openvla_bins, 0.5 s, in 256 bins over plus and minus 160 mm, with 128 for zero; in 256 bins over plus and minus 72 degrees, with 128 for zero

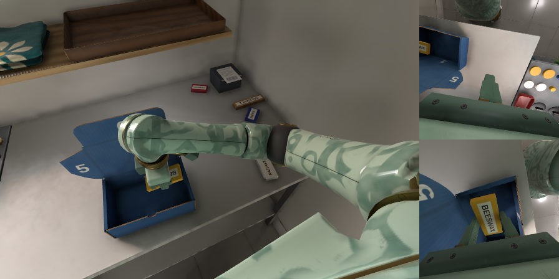R -126 100 550, -4 52 86, 28 83 -49, 45. L -430 128 367, 12 54 84, -93 36 -11, 0. Base. Camera 621, 0 -62 -78

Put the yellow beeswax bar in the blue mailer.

124 129 128 128 126 126 94 128 128 128 128 128 128 1 128 128 128
